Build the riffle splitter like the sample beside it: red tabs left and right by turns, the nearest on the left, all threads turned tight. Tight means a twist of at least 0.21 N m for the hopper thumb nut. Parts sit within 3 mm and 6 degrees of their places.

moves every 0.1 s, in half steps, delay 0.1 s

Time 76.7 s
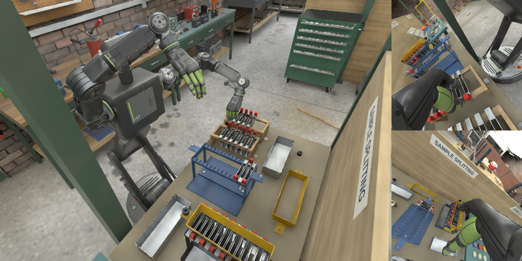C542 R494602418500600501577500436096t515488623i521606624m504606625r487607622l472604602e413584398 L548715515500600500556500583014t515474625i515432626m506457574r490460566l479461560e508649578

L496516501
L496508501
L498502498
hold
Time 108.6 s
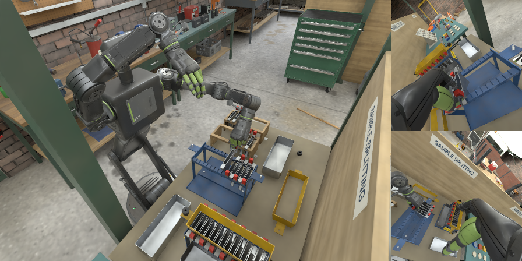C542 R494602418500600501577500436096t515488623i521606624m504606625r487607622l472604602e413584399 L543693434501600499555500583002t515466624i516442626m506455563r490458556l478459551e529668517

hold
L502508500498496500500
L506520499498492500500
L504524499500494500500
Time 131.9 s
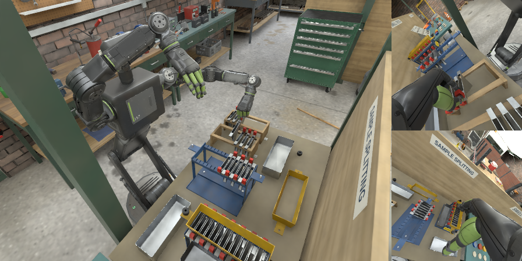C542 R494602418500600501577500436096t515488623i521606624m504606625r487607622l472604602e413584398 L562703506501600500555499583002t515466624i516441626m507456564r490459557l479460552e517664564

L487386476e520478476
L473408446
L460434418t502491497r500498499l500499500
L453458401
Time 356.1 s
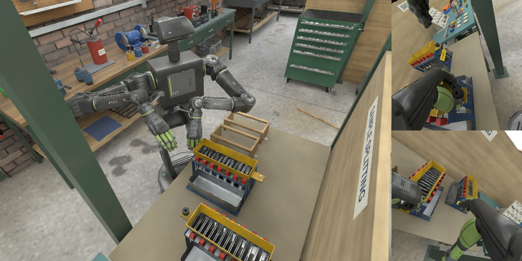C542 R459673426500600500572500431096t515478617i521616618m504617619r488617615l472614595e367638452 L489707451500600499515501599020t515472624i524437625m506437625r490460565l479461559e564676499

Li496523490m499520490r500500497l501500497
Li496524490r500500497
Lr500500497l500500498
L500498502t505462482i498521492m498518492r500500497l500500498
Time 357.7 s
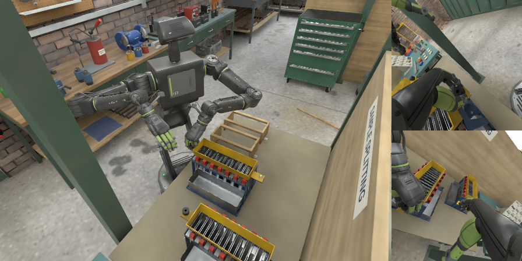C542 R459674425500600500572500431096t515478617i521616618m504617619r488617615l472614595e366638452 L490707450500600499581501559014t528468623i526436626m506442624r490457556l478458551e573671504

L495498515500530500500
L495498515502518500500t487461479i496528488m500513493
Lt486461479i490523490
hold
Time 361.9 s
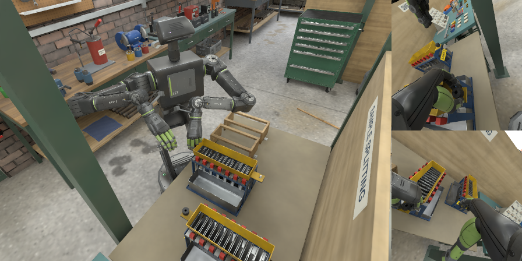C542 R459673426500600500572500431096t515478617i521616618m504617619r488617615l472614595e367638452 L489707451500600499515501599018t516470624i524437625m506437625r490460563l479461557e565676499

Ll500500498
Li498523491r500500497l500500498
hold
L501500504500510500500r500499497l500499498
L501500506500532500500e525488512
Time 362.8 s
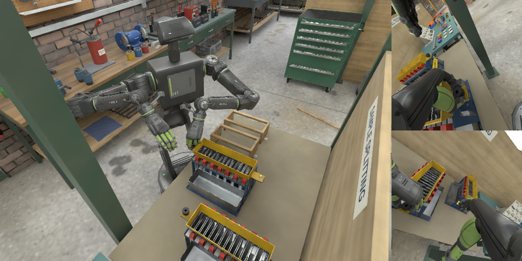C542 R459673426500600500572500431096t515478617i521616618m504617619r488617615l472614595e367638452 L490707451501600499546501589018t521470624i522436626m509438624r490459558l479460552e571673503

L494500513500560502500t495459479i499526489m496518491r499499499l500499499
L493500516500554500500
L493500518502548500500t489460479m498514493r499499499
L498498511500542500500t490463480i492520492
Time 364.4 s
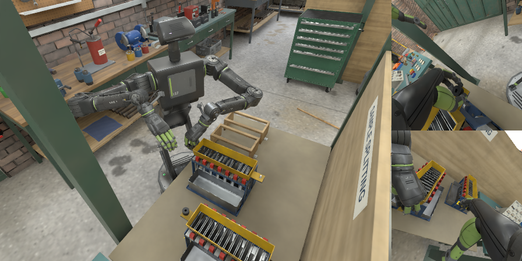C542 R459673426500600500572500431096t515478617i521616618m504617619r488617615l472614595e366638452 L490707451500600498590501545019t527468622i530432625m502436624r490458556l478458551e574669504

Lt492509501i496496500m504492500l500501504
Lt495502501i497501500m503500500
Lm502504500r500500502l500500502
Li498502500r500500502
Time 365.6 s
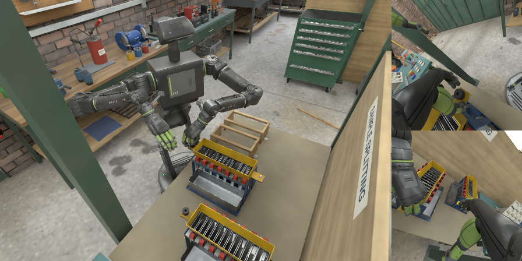C542 R459673426500600500572500431096t515478617i521616618m504617619r488617615l472614595e367638452 L489701452500600499590500543042t515482625i523425625m506424625r490460566l478461559e574665503

L544410516500480500500
L575428529500464500500l501500500
L597454537500454500500
L607474541500448500500
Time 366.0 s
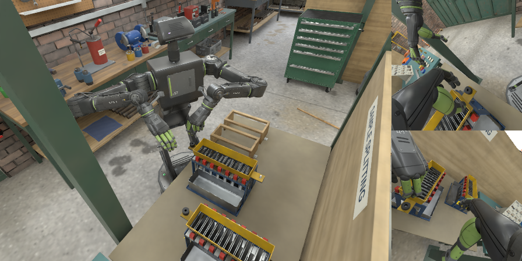C542 R459673426500600500572500431096t515478617i521616618m504617619r488617615l472614595e367638452 L498683455500600499582500557042t515482625i523425625m507424625r490460566l478461559e581655508

L611482540500446500500
L609482538500448500500e550480603
L609484540502448500500
L609482540502446500500
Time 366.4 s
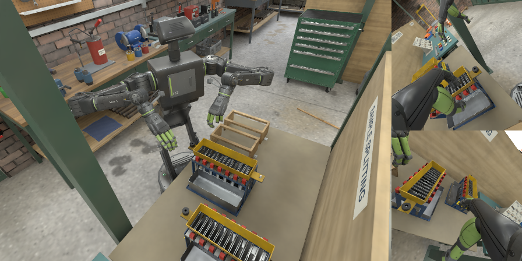C542 R459673426500600500572500431096t515478617i521616618m504617619r488617615l472614595e366638452 L522678464500600498554501584042t515482625i523425625m507424625r490460566l479461559e594652529

L609484538500446500500
L607484539500448498500
L596486535502454498500
L581486529502460500500
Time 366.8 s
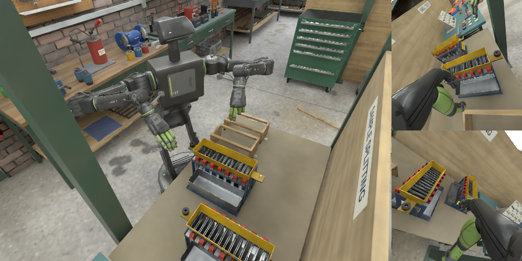C542 R459673426500600500572500431096t515478617i521616618m504617619r488617615l472614595e366638452 L547675472500600498516501599042t515482625i523425625m506424625r490460566l479461559e599649552

L559490521500470500500
L539492515500480500500
L522494510502488498500
L511496506500494498500
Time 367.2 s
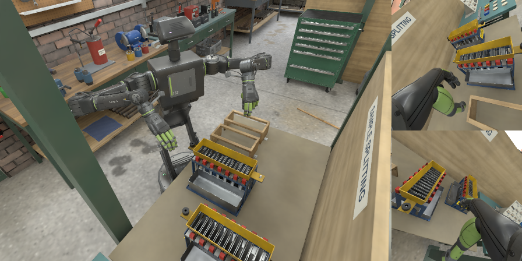C542 R460673426500600500572500431096t515478617i521616618m504617619r488617615l472614595e367638452 L561673477500600499492501600042t515482625i523425625m507424625r490460566l479461559e599647564

L505498503500498500500
hold
hold
hold
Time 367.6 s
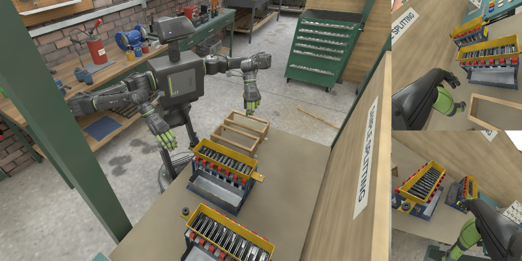C542 R460673426500600500572500431096t515478617i521616618m504617619r488617615l472614595e367638452 L562673478500600499489501599042t515482625i523425625m507424625r490460566l479461559e599647565

hold
L496498501
hold
hold
L498498502
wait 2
B500497496
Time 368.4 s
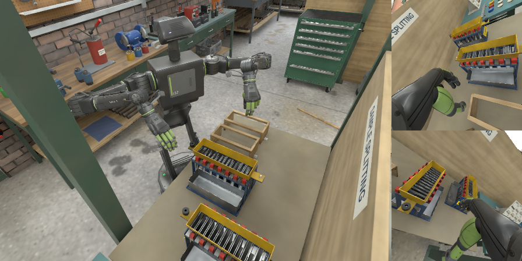C542 R459673426500600500572500431096t515478617i521616618m504617619r488617615l472614595e367638452 L562673478500600499489501599042t515482625i523425625m507424625r490460566l479461559e599647564

B500489487
B499478473
B498467459
B497458448
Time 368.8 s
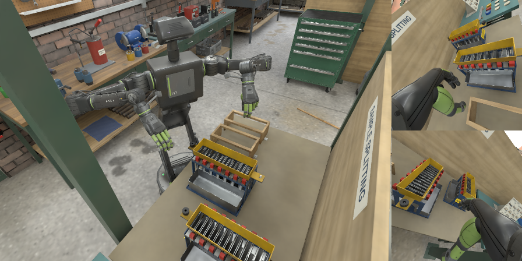C542 R452673425499600500570500428096t515478617i521616618m504617619r488617615l472614595e359638454 L557673473500600499493501600042t515482625i523425625m506424625r490460566l479461559e595647557

L487496498 B497451439
B496446433
B495443430
B495444431
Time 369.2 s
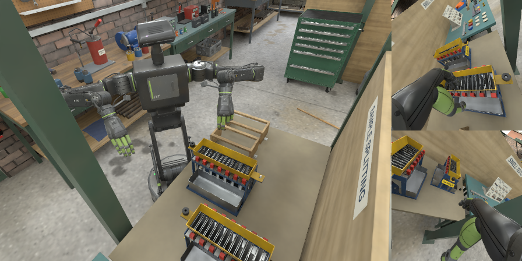C542 R410674421500600500555500417096t515478617i521616618m504617619r488617615l472614595e325638468 L521673449500600499511501599042t515482625i523425625m507424625r490460566l479461559e576647525

B495447434
B496452440
B497459448
B498468459
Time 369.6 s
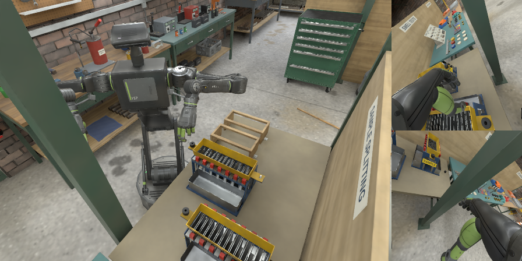C542 R364673428501600500537500407096t515478617i521616618m504617619r488617615l472614595e290638490 L478673433500600499531501595042t515482625i523425625m507424625r490460566l479461559e548647496

B499478473
B500490487
B503499497
B510505501
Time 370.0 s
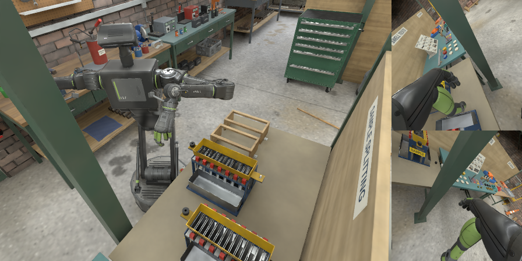C542 R344673433501600500529500404096t515478617i521616618m504617619r488617615l472614595e277638501 L459673428501600499539501592042t515482625i523425625m507424625r490460566l479461559e535647486

B520508501
B530511500
B538514500
B544517500
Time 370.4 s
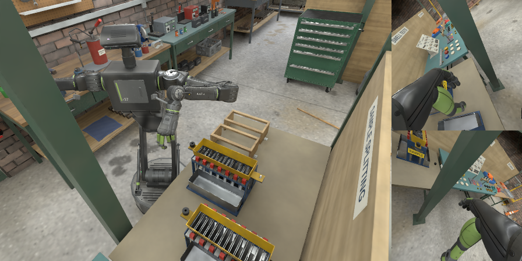C542 R348673426500600499529499404096t515478617i521616618m504617619r488617615l472614595e280638493 L463673421500600499539501592042t515482625i523425625m507424625r490460566l479461559e537647477

B549519499
B552520499
B554521500
B555521500
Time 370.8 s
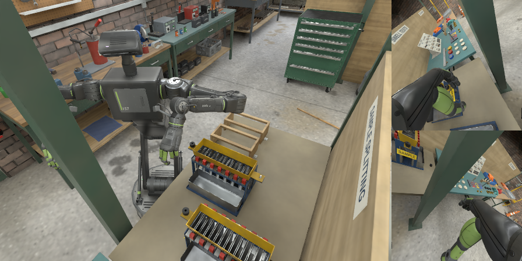C542 R355673404500600500529500404096t515478617i521616618m504617619r488617615l472614595e287638472 L469673398500600499539501592042t515482625i523425625m507424625r490460566l479461559e544647455

B553520500
B550519500
B545517500
B539515499
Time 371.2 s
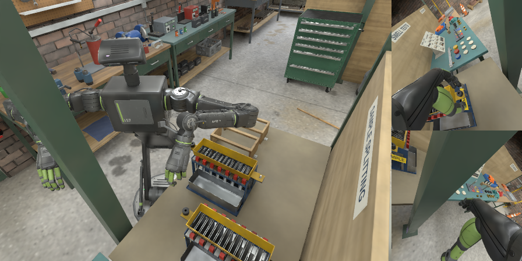C542 R363674379500600500529500404096t515478617i521616618m504617619r488617615l472614595e294638448 L477673374500600499539501592042t515482625i523425625m507424625r490460566l479461559e552647431

B532512500
B524509500
B514506500
hold
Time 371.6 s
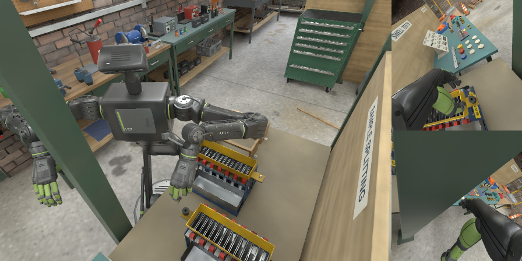C542 R368673364500600500529500404096t515478617i521616618m504617619r488617615l472614595e299638434 L482673359500600499539501592042t515482625i523425625m507424625r490460566l479461559e557647417

hold
hold
hold
hold
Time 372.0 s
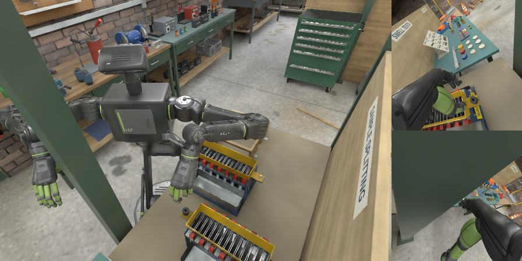C542 R368673365500600500529500404096t515478617i521616618m504617619r488617615l472614595e300638433 L482673359500600499539501592042t515482625i523425625m507424625r490460566l479461559e557647416

hold
hold
hold
hold
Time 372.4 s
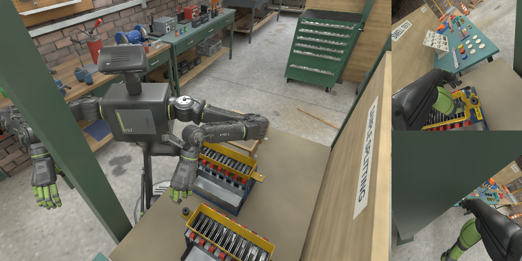C542 R368673363500600500529500404096t515478617i521616618m504617619r488617615l472614595e300638432 L482673358500600499539501592042t515482625i523425625m507424625r490460566l479461559e557647415

hold
L501514482500488500500t500503500i500497500m500497500
L502532457500474500500
L502550436500462500500
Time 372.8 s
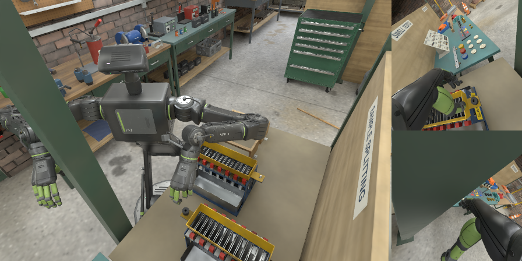C542 R368673364500600500529500404096t515478617i521616618m504617619r488617615l472614595e300638432 L483674357500600499536501593043t515482625i523425625m507424625r490460566l479461559e557648414

L502560422500452500500
L502566414500446500500
L501568410498444498500
L501570410498444498500
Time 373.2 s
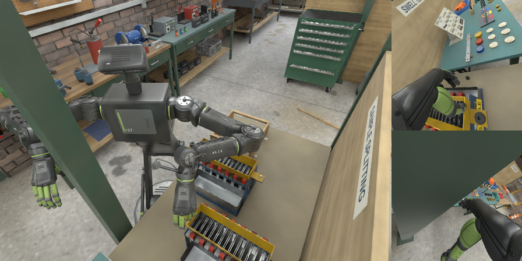C542 R368673364500600500529500404096t515478617i521616618m504617619r488617615l472614595e300638432 L483687340499600500503500600048t515485625i523422625m507421625r490460566l479461559e549654403

L503570410498444500500e433534437
L503572408498442500500e427528438
L503572408498442498500
L503570408498444498500
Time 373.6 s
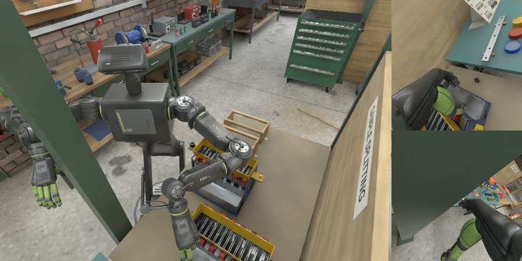C542 R368673364500600500529500404096t515478617i521616618m504617619r488617615l472614595e300638432 L483703319499600500461500592048t515485625i523422625m507421625r490460566l479461559e535661389

L504570412498444498500
L502574424498452498500
L502578436498460500500
L504582455498470500500
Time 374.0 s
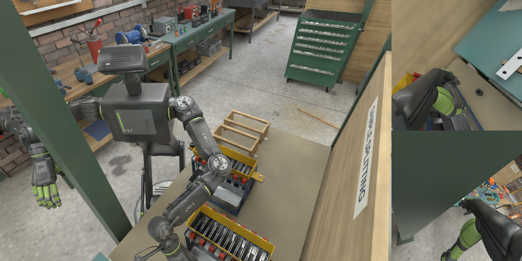C542 R368673364500600500529500404096t515478617i521616618m504617619r488617615l472614595e300638432 L484719299500600500428500569048t515485625i523422625m507421625r490460566l479461559e514668378

L502588479498484498500
L503580495
L502558500
L502536502
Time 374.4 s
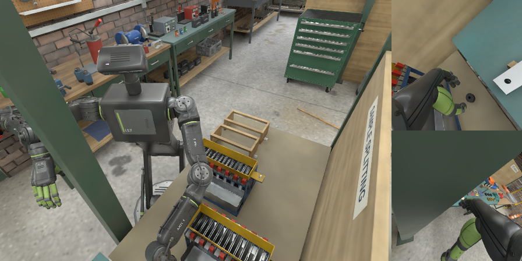C542 R367673364500600500529500404096t515478617i521616618m504617619r488617615l472614595e300638432 L484738293500600500419500558048t515485625i523422625m507421625r490460566l479461559e499675376

L500520502
L502508502
hold
hold
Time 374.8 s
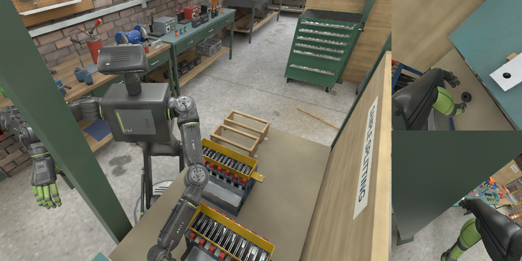C542 R367673364500600500529500404096t515478617i521616618m504617619r488617615l472614595e300638432 L484744293500600499419501559048t515485625i523422625m507421625r490460566l479461559e496677376

hold
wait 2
L503496504e499492496
hold
hold
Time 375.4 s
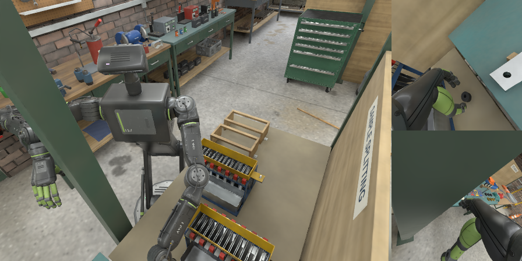C542 R367673364500600500529500404096t515478617i521616618m504617619r488617615l472614595e300638432 L484744293500600499419501558048t515485625i523422625m507421625r490460566l479461559e496677376

L502498502
hold
L500502502
L499520504500500502500
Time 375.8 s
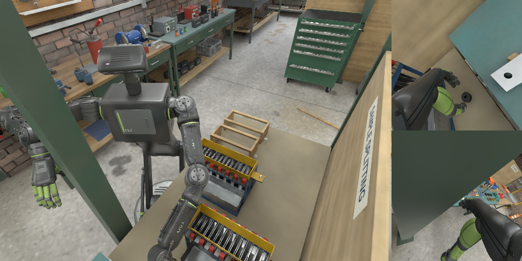C542 R367673364500600500529500404096t515478617i521616618m504617619r488617615l472614595e300638432 L484744293500600499419501559048t515485625i523422625m507421625r490460566l479461559e497676376

L499538504
L500540502
L500532502
L502520502
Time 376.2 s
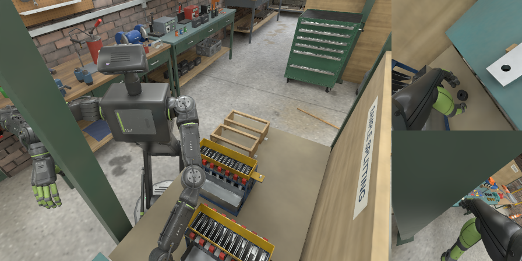C542 R367673364500600500529500404096t515478617i521616618m504617619r488617615l472614595e300638432 L484751293499600500419500559048t515485625i523422625m507421625r490460566l479461559e492679376

L503508504
L503502504
hold
hold
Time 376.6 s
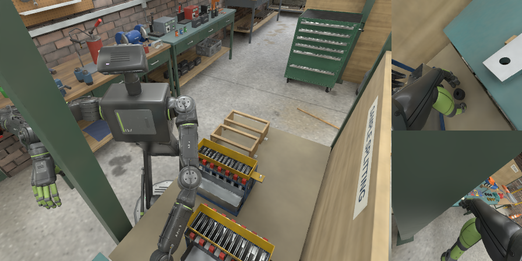C542 R367673364500600500529500404096t515478617i521616618m504617619r488617615l472614595e300638432 L484754293499600499419500559048t515485625i523422625m507421625r490460566l479461559e489680377

Lt500498500i500501500m500501500
Lt500494500i500505500m500505500
hold
Lt500495500i500504500m500505500
Lt500496500i500504500m500505500
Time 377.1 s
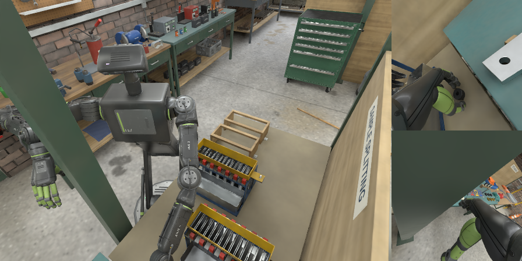C542 R367673364500600500529500404096t515478617i521616618m504617619r488617615l472614595e300638432 L484754293499600499419500559039t515480625i523427625m507426625r490460566l479461559e489680377

Lt500496500i500504500m500505500
Lt500496500i500504500m500505500
Lt500495500i500504500m500505500
Lt499495500i500504500m500504500
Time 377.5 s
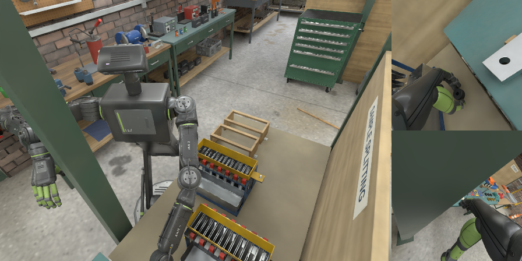C542 R367673364500600500529500404096t515478617i521616618m504617619r488617615l472614595e300638432 L484754293499600499419500559029t516475625i523431625m506431625r490460566l479461559e489680377

Lt499495500i500504500m500505500
Lt500495500i500504500m500505500
Lt500499499i500499500m499500500
Lt501492498i500502500m500502499r500500499l500500499
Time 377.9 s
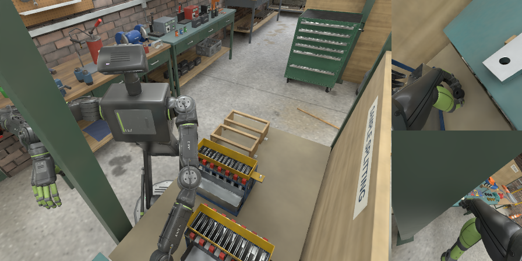C542 R367673364500600500529500404096t515478617i521616618m504617619r488617615l472614595e300638432 L484754293499600499419500559022t515472625i524434625m507436626r490460566l479461559e489680377

Lt501486496i499505499m500505498r500500497l500500498
Lt502482495i499509498m500508497l501500497
Lt501484495i499509497r500500497
Lt501484495i499510497m499509497r500500497l501499497
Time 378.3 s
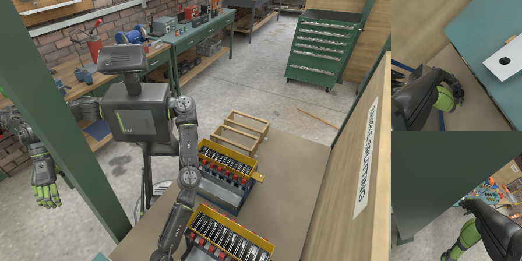C542 R367673364500600500529500404096t515478617i521616618m504617619r488617615l472614595e300638432 L484754293499600499419500559020t515470624i524434626m506435625r490460564l479461557e489680377

hold
Lt501484495r500500497l500500498
Lr500500497l500500498
L501480504
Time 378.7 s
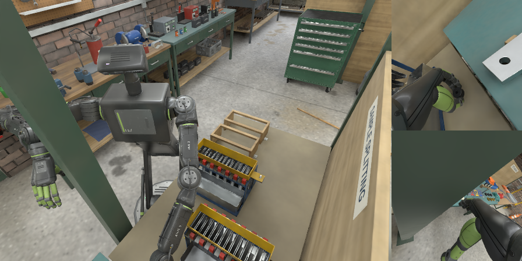C542 R367673364500600500529500404096t515478617i521616618m504617619r488617615l472614595e300638432 L484754293499600499419500559019t515470624i524435625m506436625r490460561l479460554e489680377

L501456504r500499497l500499498
L504426501
L504404501
L503390504r500499499l500499499e542452488
